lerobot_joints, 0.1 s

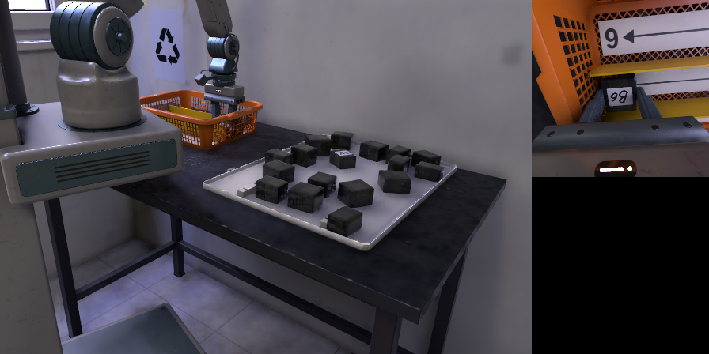R joints -32 41 -6 118 11 21 -3, 449 200 38, 0 0 -100, -35 94 0, 49. Torso joints 522. Base. Camera -158 -853 379, 54 75 -38, 82 -58 3
{"j1.pos": -32.3, "j2.pos": 41.1, "j3.pos": -6.0, "j4.pos": 118.2, "j5.pos": 10.7, "j6.pos": 21.3, "j7.pos": -2.8, "grip.pos": 45, "t1.pos": 521.6, "forward.pos": 0.0, "left.pos": 0.0, "turn_left.pos": 0.0}

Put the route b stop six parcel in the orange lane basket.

{"j1.pos": -32.4, "j2.pos": 40.1, "j3.pos": -6.3, "j4.pos": 118.4, "j5.pos": 10.6, "j6.pos": 22.1, "j7.pos": -2.7, "grip.pos": 59, "t1.pos": 521.7, "forward.pos": -0.1, "left.pos": 0.0, "turn_left.pos": 0.0}
